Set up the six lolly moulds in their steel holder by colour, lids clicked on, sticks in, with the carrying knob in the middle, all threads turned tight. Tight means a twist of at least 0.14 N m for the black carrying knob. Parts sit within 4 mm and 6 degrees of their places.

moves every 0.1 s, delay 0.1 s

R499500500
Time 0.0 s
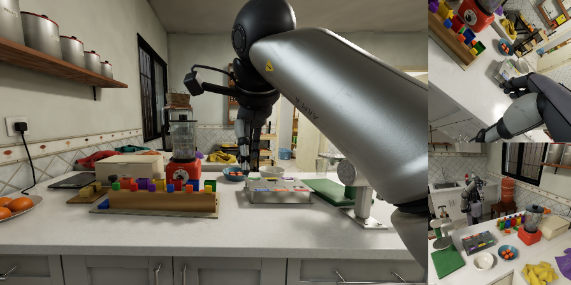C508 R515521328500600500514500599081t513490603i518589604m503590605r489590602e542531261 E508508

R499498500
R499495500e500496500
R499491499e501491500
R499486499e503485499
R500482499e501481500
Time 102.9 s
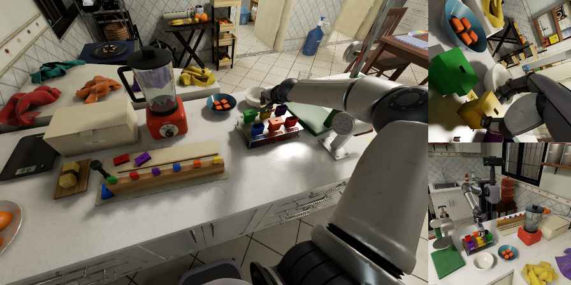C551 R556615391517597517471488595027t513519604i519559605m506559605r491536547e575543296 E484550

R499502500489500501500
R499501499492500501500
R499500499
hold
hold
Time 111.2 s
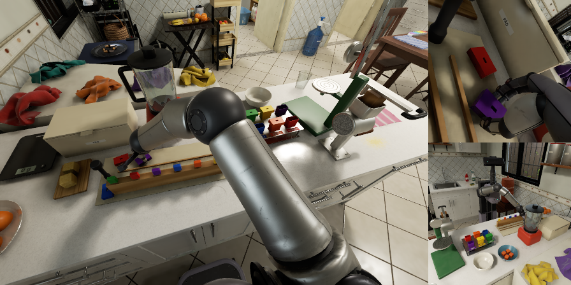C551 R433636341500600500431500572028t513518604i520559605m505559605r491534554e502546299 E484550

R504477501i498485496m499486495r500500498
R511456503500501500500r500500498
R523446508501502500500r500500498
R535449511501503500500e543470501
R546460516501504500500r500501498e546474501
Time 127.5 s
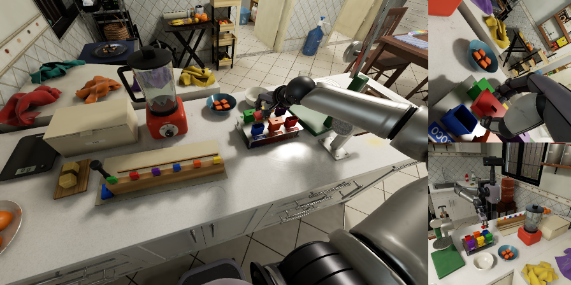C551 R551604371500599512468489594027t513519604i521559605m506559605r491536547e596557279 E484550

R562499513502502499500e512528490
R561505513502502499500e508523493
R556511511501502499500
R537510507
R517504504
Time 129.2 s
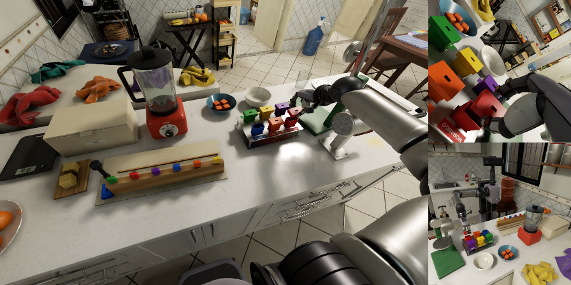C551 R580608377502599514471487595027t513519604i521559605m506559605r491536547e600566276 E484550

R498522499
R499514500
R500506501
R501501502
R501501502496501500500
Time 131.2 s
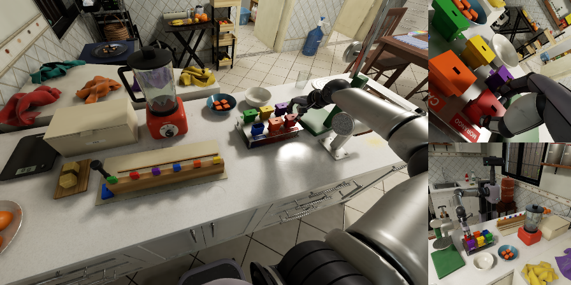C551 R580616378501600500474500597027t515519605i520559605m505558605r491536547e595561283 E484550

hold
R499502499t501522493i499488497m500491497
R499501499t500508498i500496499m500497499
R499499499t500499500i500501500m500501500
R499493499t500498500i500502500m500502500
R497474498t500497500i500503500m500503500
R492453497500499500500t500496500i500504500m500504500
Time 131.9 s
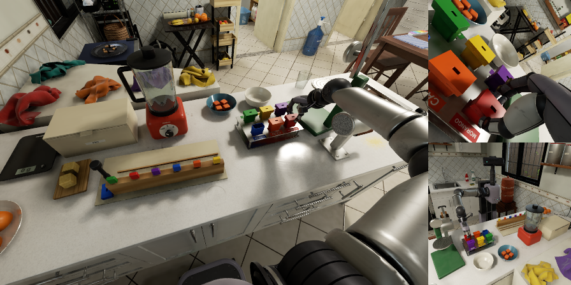C551 R580615378501600499474501597032t515516605i520561605m506560605r491536547e595560283 E484550

R482441493501498500500t499490500i500511500m500511500r500499504
R471442489500496500500t499492500i500508500m500508500
R458453486500494500500t499495500m500506500r500499504e498486495
R449465484500492500500t499499500r500499504
R442479482500491500500r500499504
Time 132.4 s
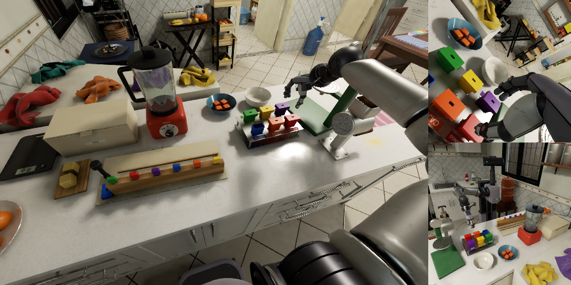C551 R569592374501600500469500595050t514508605i520570605m506570605r491535551e594554281 E484550

R439488480500491500500
R437496479499491500500
R436500479499490500500
R436502479500490501500r500500501e488487508
R436503479500490501500e485487510
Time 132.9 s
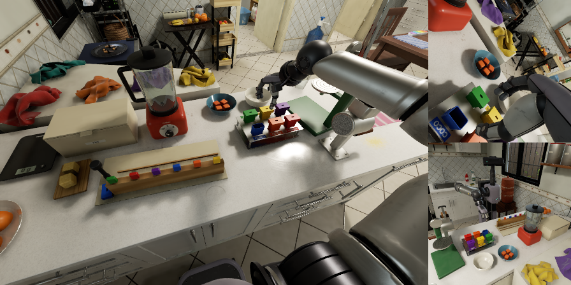C551 R541589366502600500456501590050t513508605i520570605m506570605r491534555e591547281 E484550

R436503479500490501500e482485511
R436503479500490500500e477482513
R436503479500491500500
R436503479500491501500
R437503479500490501500
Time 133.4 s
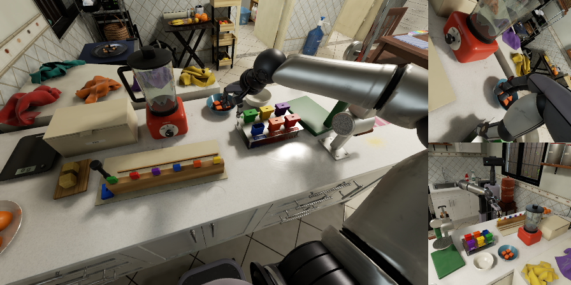C551 R513590357502600500443501582050t513508605i520570605m506570605r491534556e582539286 E484550

R437503479500490501500
R437502479500490501500e463487516
R437503479500491500500e461489516
R437503479500491500500
R436503479500490500500
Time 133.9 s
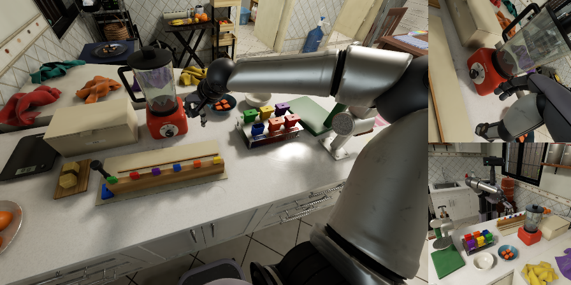C551 R485592347501600500431501573050t513508605i520570605m506570605r491534556e565531293 E484550

R436503479500490501500
R436503479500490501500
R437503479500491501500e453503510
R437503479500491501500
R437503479500491501500
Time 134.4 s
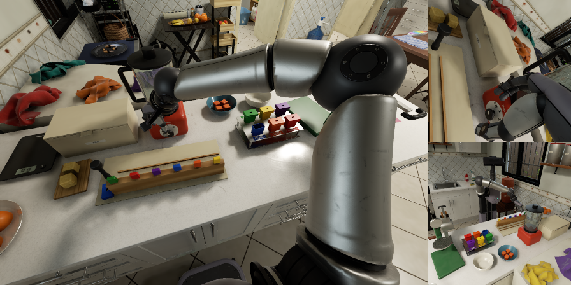C551 R456593338501600500421501561050t513508605i520570605m506570605r491534556e544529298 E484550

R437503479500490500500
R437503479500490500500
R437503479500490500500e450519502
R437505479500490501500e449523500
R439509480500491501500e449527497
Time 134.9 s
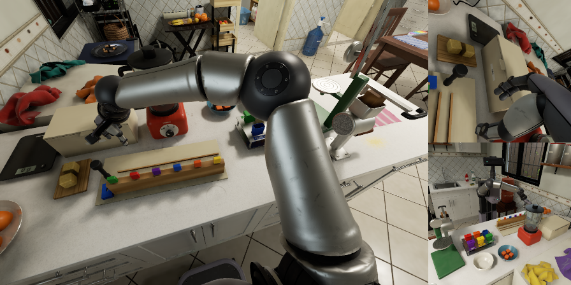C551 R428595329501600500413501549050t513508605i520570605m506570605r491534556e521534300 E484550

R443519481500492501500e451531495
R451526483500493501500
R468521489501495501500
R486510494
hold
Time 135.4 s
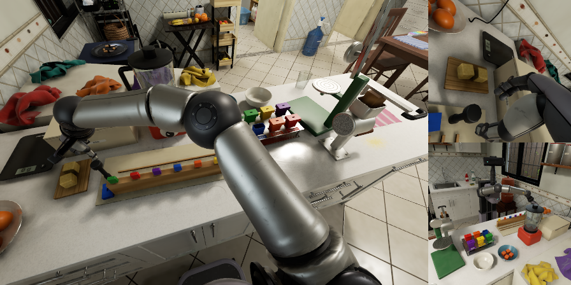C551 R406604322500600500408500539050t513508605i520570605m506570605r491534556e500548298 E484550

R501499499
hold
hold
R500500499
hold
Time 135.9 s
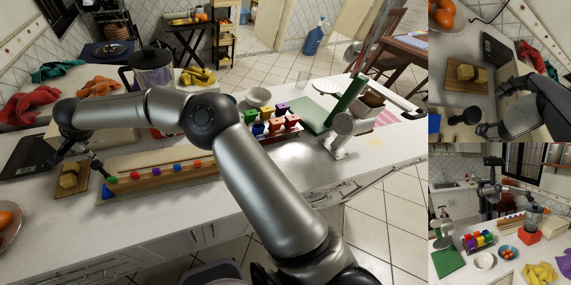C551 R406604322500600500408500538050t513508605i520570605m506570605r491534556e500547298 E484550

R501509499
R502526498
R502536497
R502532498499499500500
R501520499
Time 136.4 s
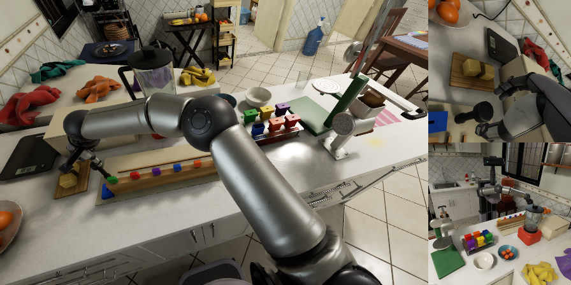C551 R407613322500600500408500538050t513508605i520570605m506570605r491534556e499549298 E484550

R501509499
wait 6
R501499499
hold
hold
hold
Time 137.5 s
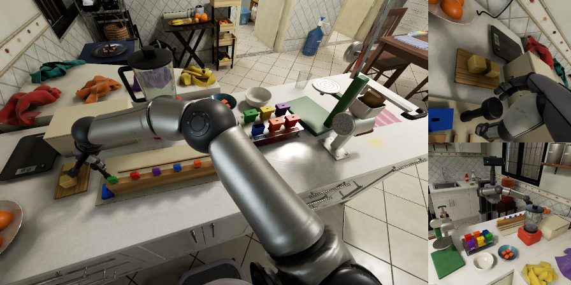C551 R407616322500600499407500538050t513508605i520570605m506570605r491534556e499551299 E484550

Rt500504500i500496500m500496500
Rt500505500i500495500m500495500
Ri500495500
Rt500504500i500495500m500495500
Rt499504500i500495500m500495500
Rt499504500i500495500
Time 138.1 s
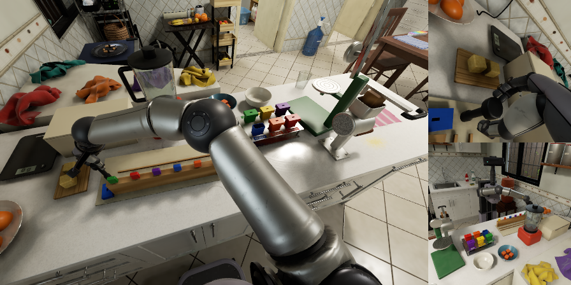C551 R407616322500600499407500538039t513513605i520564605m506564605r491534556e499551299 E484550

Rt500504500i500495500m500495500
Rt500504500i500495500m500495500
Rt500505500i500495500
Rt500505500i500495500m500495500
Rt500500499m499500500
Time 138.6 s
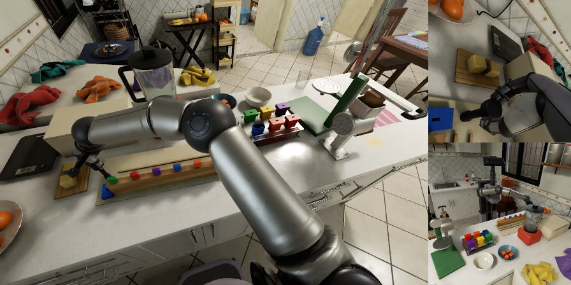C551 R407616322500600499407500538027t513518605i520557606m506558605r491534556e499551299 E484550

Rt501507498i500497499m500497499r500500499
Rt501514497i499495498m500495498r500500497
Rt501517496i499494498m500494498
R502497500t501512497i499495498m500495498
R507484505i499493498m500494498r500500498
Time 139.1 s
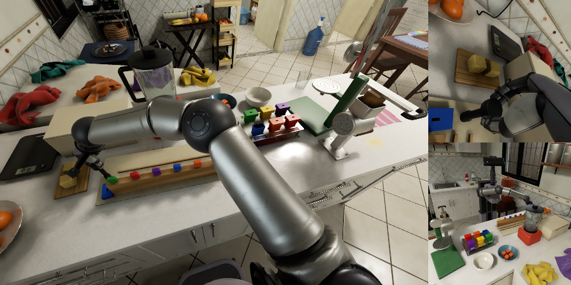C551 R407616322500600499407500538024t513520604i520556605m505557605r491534553e499551299 E484550

R514473512r500500498
R524477521r500500498
R533491528e529498516
R537506533t501514497m499493498r500500498e531505518
R536513532t501512498i499494499m499494498e529508517
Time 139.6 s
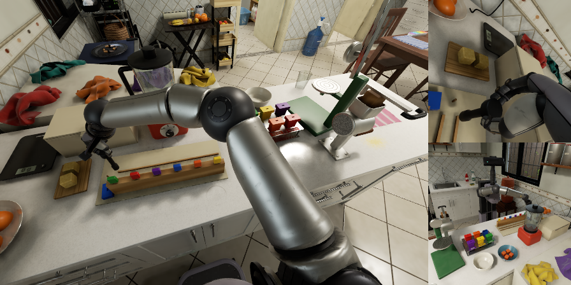C551 R418610332500600499407500538024t513519604i520556605m506557605r492534550e510549304 E484550

R525511522r500501498e519506511
Rr500501498e509503505
R502500501501500499500
hold
Rr500501499
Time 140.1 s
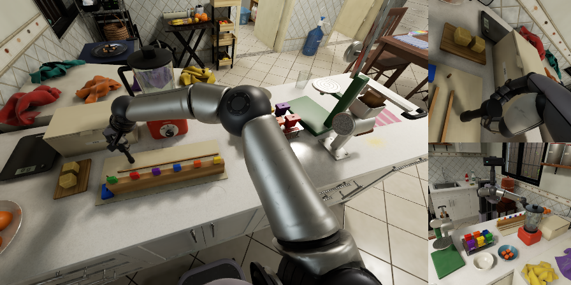C551 R424613337500600500407500538024t513519604i520556605m505557605r491535548e515550307 E484550

R500500499
R500504499
R499507498499500500500
R499508498
R499507499
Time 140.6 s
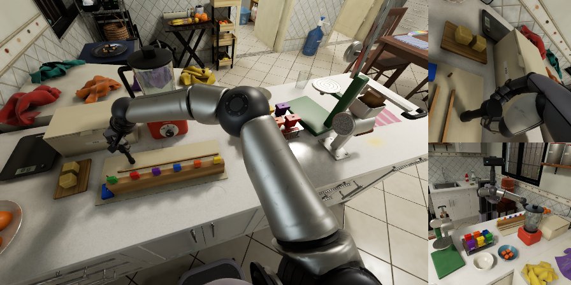C551 R424615337500600499407501538024t513519604i520556605m505557605r491536547e514550307 E484550

hold
R500501499
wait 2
Rt500506499i500497499m500497499
Rt500501500i500499500m500499500
Rt500498500i500502500m500502500
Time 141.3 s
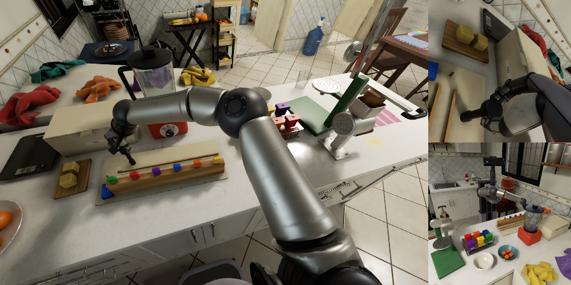C551 R424616337500600499407501538025t513519604i520556605m505557605r491536547e514551307 E484550

Rt500497500i500503500m500503500
Rt500496500i500504500m500504500
Rt500493500i500509500m500508500r500499502
Rt500492500i500511500m500510500r500499504
Rt500494500r500499504
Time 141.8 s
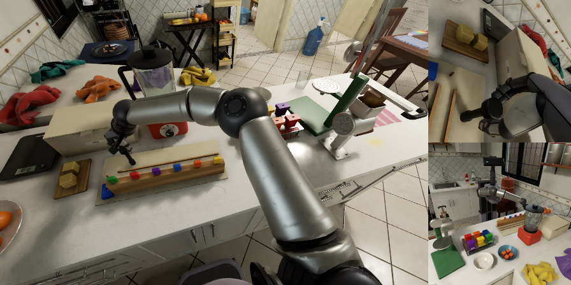C551 R424616337500600499407501538037t512513605i520563606m505563605r491536548e514551307 E484550

Rt500497500r500499505
Rr500499504
Rr500499504
hold
hold
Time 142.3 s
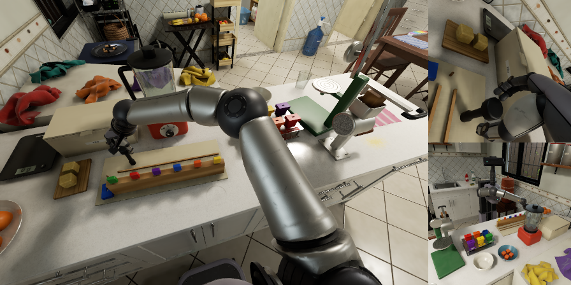C551 R424616337500600499407501538048t512509605i520570605m505570605r492534555e514551307 E484550

hold
hold
Re503505503
Re506513507
Re509521510
Re510524510
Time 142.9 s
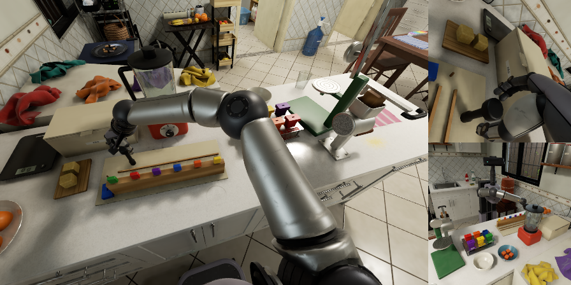C551 R424616337500600499407501538048t512509605i520570605m505570605r492534555e515555309 E484550

Re509526509
R500499499e508529508
Rt500493500i500507500m500507500e506527506
R500497499
R500495499
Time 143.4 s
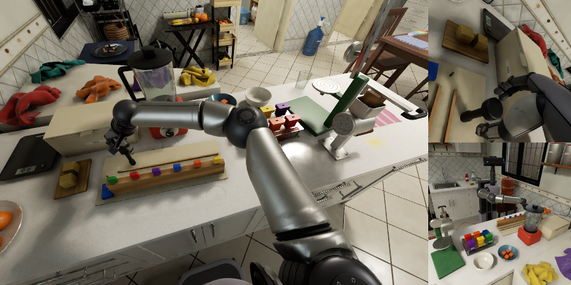C551 R424616337500600499407501538054t512506605i520573606m505573605r492534555e518565312 E484550

R500494499
R500486498500501500500
R500468496501503500500
R500456491501507499500
R501462485502513497500
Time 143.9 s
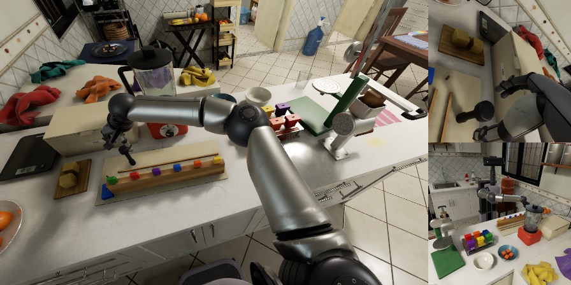C551 R424609337500600499408501540062t512502605i520576605m505577605r492534555e518564312 E484550

R501478480502518496500
R501494478503521495500
R502504478503521495500
R502509478503521495500e487487490
R502509479504521496500
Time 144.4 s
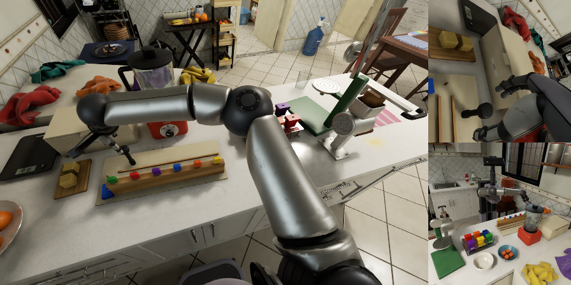C551 R425602328507600502423504564062t512502605i520576605m505577605r492534555e516551308 E484550

R502509479504521496500
R502509479505521496500
R502510478505521497500
R502510478505521497500e477498486
R502509478505521497500e477504488
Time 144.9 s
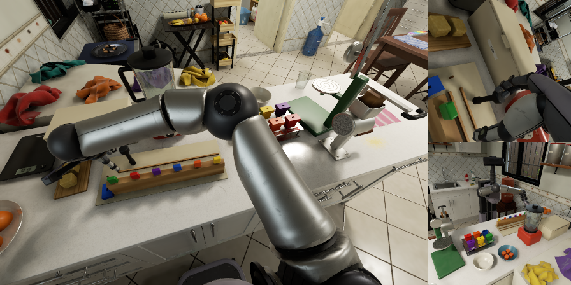C551 R426607319514599505449503586062t512502605i520576605m505577605r492534555e508546302 E484550

R502508481505519497500e478506489
R501505488503512498500e486503492
hold
hold
hold
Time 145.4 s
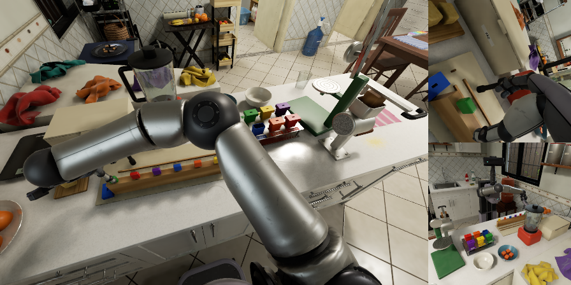C551 R427609314518598507467499595062t512502605i520576605m505577605r492534555e500547298 E484550

B500503500
B500514500
B500528500
R495500498 B500538499
B500538499
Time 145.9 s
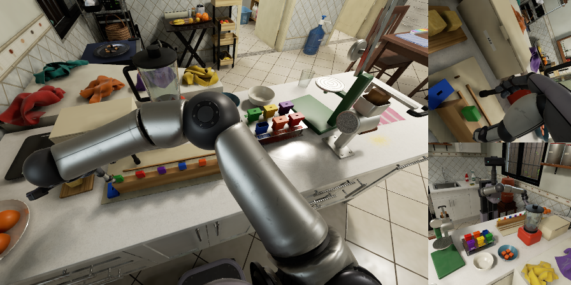C551 R426609313518598507467500594062t512502605i520576605m505577605r492534555e499547297 E484550

B500528499
hold
hold
hold
hold
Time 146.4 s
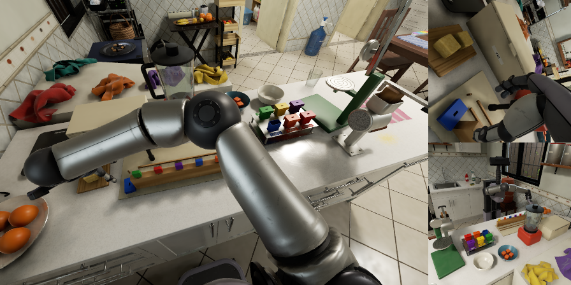C551 R427609314518598507467500594062t512502605i520576605m505577605r492534555e500547298 E484550

hold
hold
hold
hold
R501513500
